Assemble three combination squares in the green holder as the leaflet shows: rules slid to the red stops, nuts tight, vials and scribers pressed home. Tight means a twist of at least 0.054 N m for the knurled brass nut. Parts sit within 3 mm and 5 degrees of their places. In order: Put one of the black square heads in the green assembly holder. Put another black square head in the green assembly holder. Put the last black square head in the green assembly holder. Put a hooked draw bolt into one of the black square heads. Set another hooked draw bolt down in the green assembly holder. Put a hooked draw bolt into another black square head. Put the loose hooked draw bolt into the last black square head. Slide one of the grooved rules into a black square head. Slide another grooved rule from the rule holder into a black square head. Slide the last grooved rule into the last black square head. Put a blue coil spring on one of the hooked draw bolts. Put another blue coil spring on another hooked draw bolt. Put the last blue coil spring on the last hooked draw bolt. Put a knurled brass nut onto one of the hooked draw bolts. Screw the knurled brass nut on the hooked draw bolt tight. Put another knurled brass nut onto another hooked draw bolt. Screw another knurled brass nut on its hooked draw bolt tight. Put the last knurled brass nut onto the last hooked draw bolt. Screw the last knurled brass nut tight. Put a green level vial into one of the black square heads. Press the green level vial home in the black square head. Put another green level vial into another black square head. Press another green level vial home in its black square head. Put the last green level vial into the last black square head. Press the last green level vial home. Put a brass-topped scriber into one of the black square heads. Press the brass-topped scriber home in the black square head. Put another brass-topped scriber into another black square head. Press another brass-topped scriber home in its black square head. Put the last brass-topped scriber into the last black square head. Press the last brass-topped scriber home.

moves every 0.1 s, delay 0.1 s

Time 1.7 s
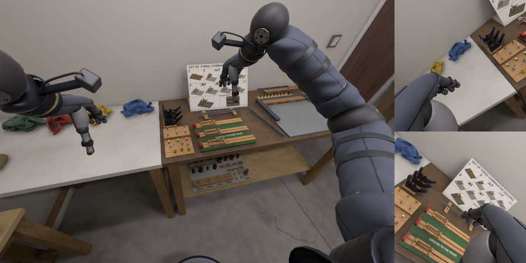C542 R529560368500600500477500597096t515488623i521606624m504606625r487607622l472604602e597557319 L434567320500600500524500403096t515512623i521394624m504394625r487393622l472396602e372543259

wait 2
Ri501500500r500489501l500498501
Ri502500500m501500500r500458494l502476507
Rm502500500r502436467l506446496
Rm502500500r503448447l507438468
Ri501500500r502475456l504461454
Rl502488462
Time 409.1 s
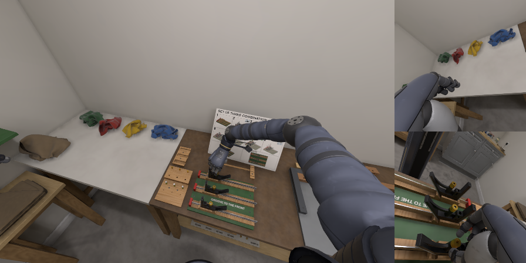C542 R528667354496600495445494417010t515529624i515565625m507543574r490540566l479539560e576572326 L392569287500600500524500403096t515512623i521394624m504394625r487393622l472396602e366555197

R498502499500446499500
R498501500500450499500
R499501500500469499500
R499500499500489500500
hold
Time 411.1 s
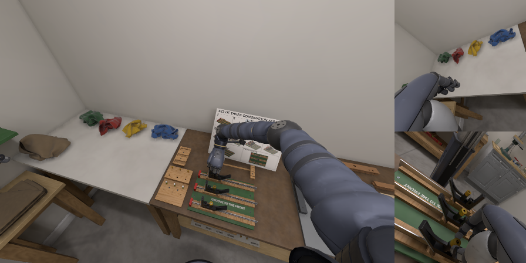C542 R527668353497600494458494410002t514534624i516559625m507544568r491540560l479540554e566577327 L392569287500600500523500403096t515512623i521394624m504394625r487393622l472396602e366555197

R500499500500554500500
R500499499501554500500t504514496m500500497r500501498l500501498
R500500499501553501500
R500500499501553501500
R499500499500554501500t504514495m500501499r499501499l500501499
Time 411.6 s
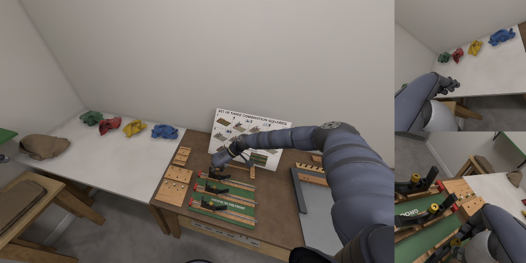C542 R528668354494600499401494488002t514534624i516559625m507544564r490541557l479541552e595571319 L392569287500600500524500403096t515512623i521394624m504394625r487393622l472396602e366555198

R498500500500553501500
R498499500500552501500e486470512
R498499501501552500500t505515496r500502499e483482512
R499500501501553499500e492509504
R500501500500553499500e500530497
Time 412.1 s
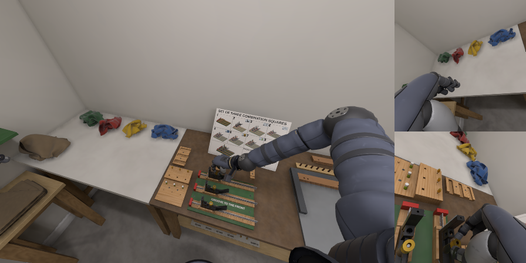C542 R527668354494600506436492576003t514533624i517558625m507545563r490542556l478541551e596560320 L392569287500600500524500403096t515512623i521394624m504394625r487393622l472396602e366555197

R501501499500553499500t506516495i501489496e498544494
R500501500500553499500
R499501500500554499500
R498501501500554499500e462528510
R497500501500554499500
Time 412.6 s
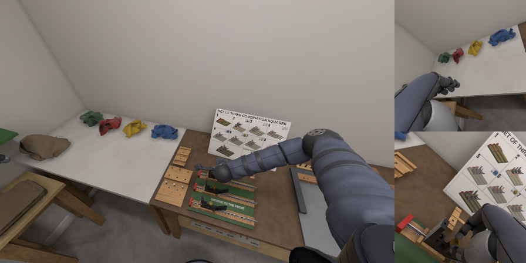C542 R528668354502600507531493595003t517534624i516558625m507545563r490543556l478541551e590578320 L392569287500600500524500403096t515512623i521394624m504394625r487393622l472396602e366555197

R498500500500554500500e460523506
R499501500500551500500e462516505
R498501500500533500500
R498500500500513500500
hold
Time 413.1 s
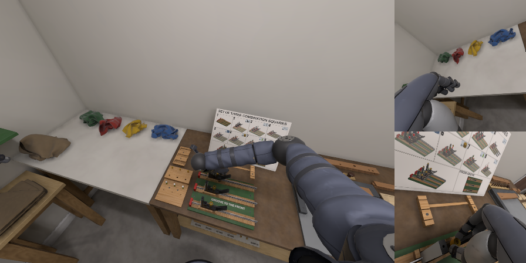C542 R528668353506600504589493544003t517534624i516559625m507545563r490543556l478541551e573588322 L392569287500600500524500403096t515512623i521394624m504394625r487393622l472396602e366555197

Rt502514495i502487495
Rt502512496i502489496
Rt501504499i501496499
Rt500499500i500501500
Rt501498500i500502500
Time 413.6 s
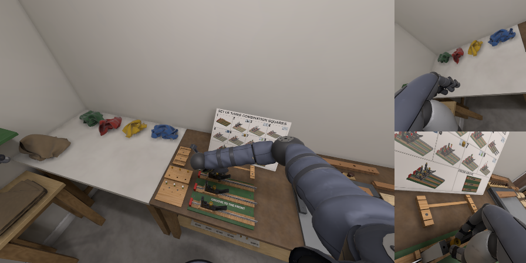C542 R528668353506600504590493544004t516533624i516559625m507545563r490543556l478541551e572589322 L392569287500600500524500403096t515512623i521394624m504394625r487393622l472396602e366555197

Rt500497500i499503500
Rt500496500i499503500
Rt500497500i499503500m500500501
Rm500499505r500499502l501498503
R500500500499497500500t499500500m500499504r500498506l500498505
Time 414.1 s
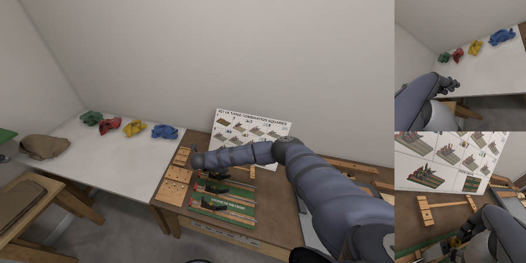C542 R528668353506600504590493544010t516529624i515564626m507545564r490543556l478541551e572589322 L392569287500600500524500403096t515512623i521394624m504394625r487393622l472396602e366555197

R501500500500480500500t499500500m499499507r500498505l500499504
R501499500500459500500r500497504l500499506e525481501
R501497500500448500500m500500505r500498503
R501497499500446500500r500499503
R501498499500447500500m500500502e539475491
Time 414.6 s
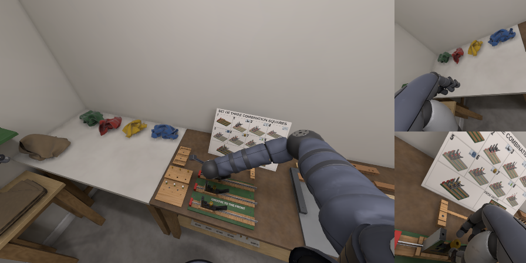C542 R528667354503600506548493587010t515529624i515565626m506543572r490539563l478539558e581582322 L392569287500600500523500403096t515512623i521394624m504394625r487393622l472396602e366555197

R500498500500447500500m500500502r500500502
R500498500500446500500r500500502l501500501
R500498500500446501500r500501501e535486481
R501498500500446501500r500501501
R501498501500446501500
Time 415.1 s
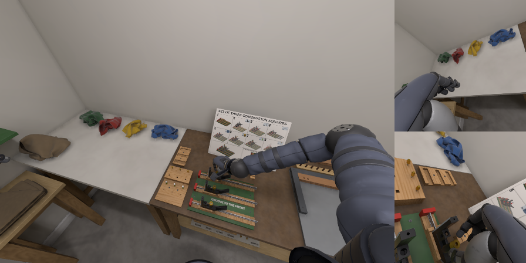C542 R527667353498600506452493587010t515529624i515565626m507543574r490540565l479539560e601571315 L392569287500600500523500403096t515512623i521394624m504394625r487393622l472396602e366555197

R499498502500446501500
R499498503500447501500
R499499503500447501500e472489517
R499500502500446500500e475508513 Le499500501
R501502500499446499500i500501500e478525509
